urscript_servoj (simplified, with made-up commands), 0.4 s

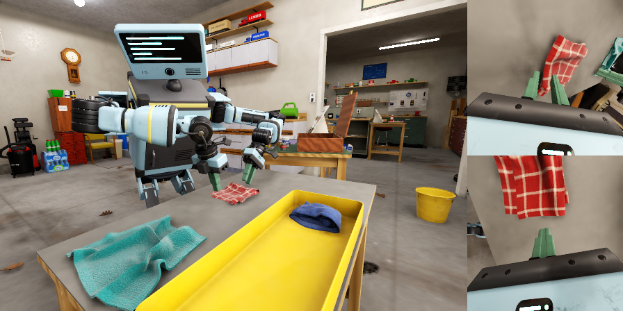R joints 123 19 -98 86 102 -69 -47, 530 -6 64, -11 29 -95, 94 35 0, 0. L joints 103 66 -88 126 80 -45 78, 451 178 37, 21 -55 -81, 28 -76 59, 23. Torso joints 294. Base. Camera 1165 -348 302, -83 54 -18, 55 84 -2
right: servoj([2.1434, 0.3358, -1.7058, 1.5044, 1.7839, -1.2065, -0.8190])
right: rq_move(255)
left: servoj([1.7994, 1.1493, -1.5339, 2.1912, 1.3935, -0.7906, 1.3589])
left: rq_move(201)
set_torso([0.294])
set_base([0.000, 0.000, 0.0000])

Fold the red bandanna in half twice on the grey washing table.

right: servoj([2.1197, 0.4373, -1.7057, 1.6921, 1.7503, -1.1605, -0.7349])
left: servoj([1.9159, 1.1335, -1.5272, 2.2216, 1.4436, -0.9884, 1.4266])
set_torso([0.297])
set_base([0.000, 0.000, -0.0002])
